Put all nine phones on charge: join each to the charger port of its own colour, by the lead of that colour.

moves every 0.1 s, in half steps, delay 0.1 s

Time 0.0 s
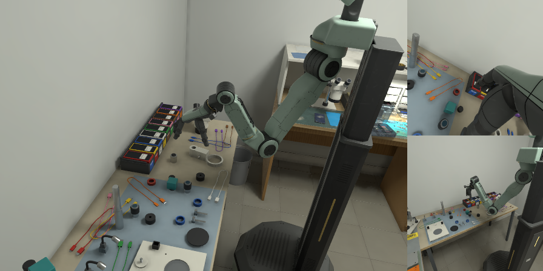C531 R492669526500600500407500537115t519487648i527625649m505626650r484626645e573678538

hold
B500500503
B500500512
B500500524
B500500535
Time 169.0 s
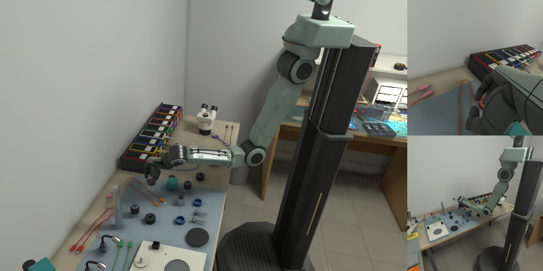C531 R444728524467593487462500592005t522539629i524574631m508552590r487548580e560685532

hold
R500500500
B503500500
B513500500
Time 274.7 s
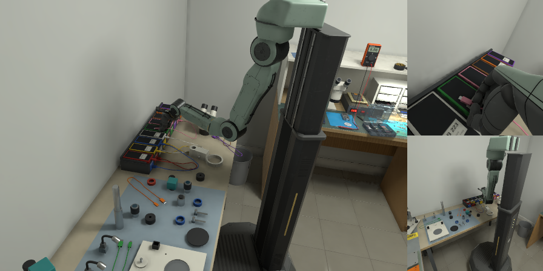C531 R446725639466594497493500600000t522545628i525564631m508552590r486548579e539671557

Rt500499500
Rt501501499i501496498m500500498r500500499
Rt500504498i501494497m500499496r500500496
Rt500505498i501494497
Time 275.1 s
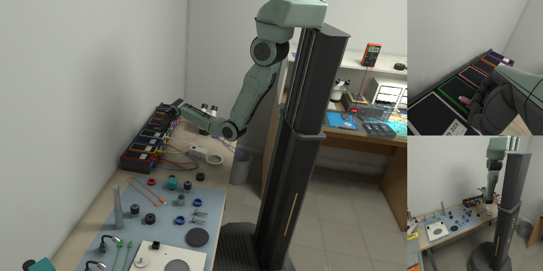C531 R447725640466594497493500600000t522546628i525563631m508552588r486548579e539671557

Ri501493496m500500496r500500496
Rt501506497m500500496r500500497
R500500500m500500496r500500497
Rm500500496r500501497
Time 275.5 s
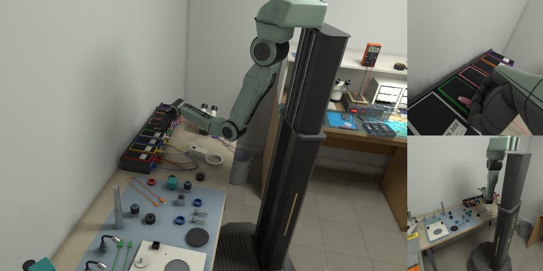C531 R447725639466594497493500600000t522546628i525563631m508552583r486548574e539671557

Rt500504498i501495497m500500496r500501497
Rt500502499i501497498m500501497r500501497
Rm500502499r500501499
R500498500
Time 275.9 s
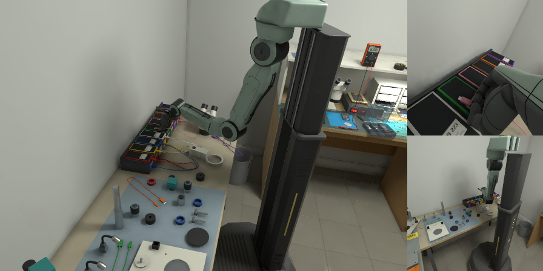C531 R447725639466594497493500600000t522545629i525563631m508552579r486550570e540671557

R500486500m500500501r500500501
R503476503500502500500
R522480513500506498500
R542490522501512496500
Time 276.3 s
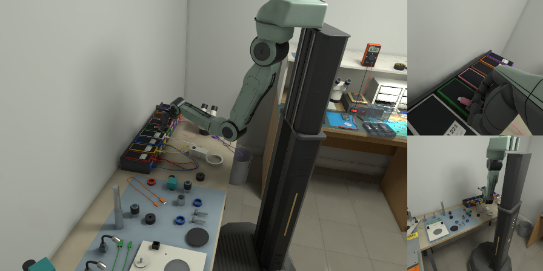C531 R447722640466594498494500600000t522545629i525563631m508553579r486550571e540671557

R553496528501516496500
R558498532499518496500
R560502534499518496500
R560502532499518496500t500503499m500500501r500500501
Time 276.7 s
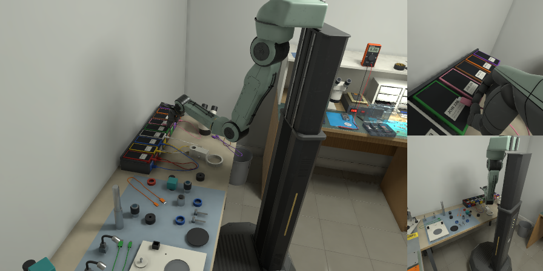C531 R460721647469595501506501600000t522545629i525563631m508553580r486550571e543672557

R560502532501518494500
R556504531501516494500
R539512525501512496500i500496498
R521522517500508498500i500497498
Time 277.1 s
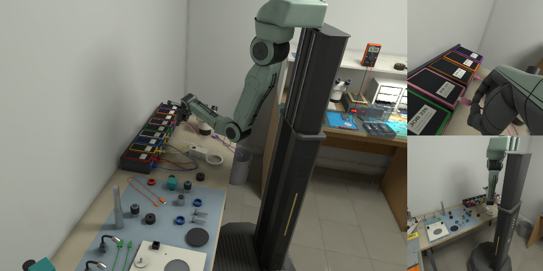C531 R472722654472596505518500598000t522545629i525563631m508553580r486550572e545672557

R504526509500504498500
R495524503
R494514501
hold
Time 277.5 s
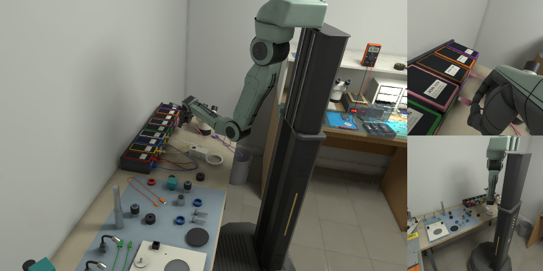C531 R473728656473596506521500598000t522545629i525563631m508553580r486550572e544672558

hold
hold
R494500499500502500500t501505498i501495498m500500499r500500499
R488500499i501495497m500501498r500501498
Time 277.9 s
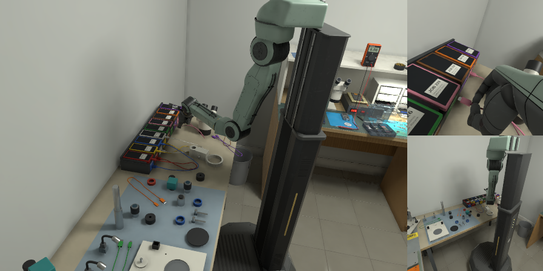C531 R473728656473596506522500598000t522545629i525563631m508553580r486550571e544672558

R488500499m500501497r500501497
R490500500i501494497m500501497
R489498502r500501498
R489498504
